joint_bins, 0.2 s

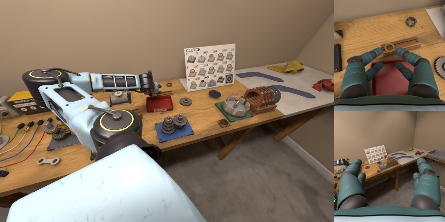R joints 17 58 58 119 -59 86 -92, 334 -338 1349, 67 74 -7, 73 -68 -9, 112, tips 19 -66 131, 19 66 131, -19 66 131, -19 -66 131. L joints 78 124 -94 126 -140 57 -7, 326 626 971, 40 60 -70, 85 -52 4, 28, tips 19 22 131, 19 -22 131, -19 -22 131, -19 22 131. Torso joints 694. Base. Head 59 46. Camera 92 69 1395, 36 60 -72, 86 -51 0

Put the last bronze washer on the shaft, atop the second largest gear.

128 128 128 128 128 128 128 255 128 128 128 128 128 128 128 128 128 128 128 128 127 122 133 117 145 129 117 63 128 128 128 128 128 128 128 128 128 128 128 128 128 128 128 128 128 128
